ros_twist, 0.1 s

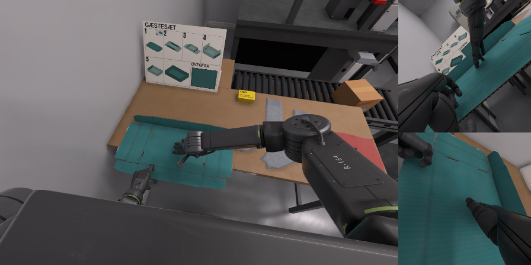R 376 95 812, -18 -20 -96, 64 72 -27, 28, tips 46 87 63, 21 122 80, 8 133 79, -21 114 83, -33 102 73. L 284 229 803, 46 -2 -89, -89 3 -46, 28, tips 13 -11 90, 13 -68 91, 5 -37 63, -9 -33 56, -18 -33 50. Base. Head 8 59. Camera 116 10 1474, 51 7 -86, 14 -99 0

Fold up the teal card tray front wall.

right_twist: {linear: {x: 0.000, y: 0.000, z: 0.000}, angular: {x: 0.00, y: 0.00, z: 0.00}}
right_gripper: {position: 0.026}
right_thumb: {thumb_x: 0.000, thumb_y: 0.000, thumb_z: 0.000}
right_index: {index_x: 0.000, index_y: 0.000, index_z: 0.000}
right_middle: {middle_x: 0.000, middle_y: 0.000, middle_z: 0.000}
right_ring: {ring_x: 0.000, ring_y: 0.000, ring_z: 0.000}
right_little: {little_x: 0.000, little_y: 0.000, little_z: 0.000}
left_twist: {linear: {x: 0.031, y: -0.005, z: -0.007}, angular: {x: 0.00, y: 0.00, z: 0.00}}
left_gripper: {position: 0.028}
left_thumb: {thumb_x: 0.000, thumb_y: 0.000, thumb_z: 0.000}
left_index: {index_x: 0.000, index_y: 0.000, index_z: 0.000}
left_middle: {middle_x: 0.000, middle_y: 0.000, middle_z: 0.000}
left_ring: {ring_x: 0.000, ring_y: 0.000, ring_z: 0.000}
left_little: {little_x: 0.000, little_y: 0.000, little_z: 0.000}
cmd_vel: {linear: {x: 0.000, y: 0.000}, angular: {z: 0.00}}
head: {pan: 0.00, tilt: 0.00}
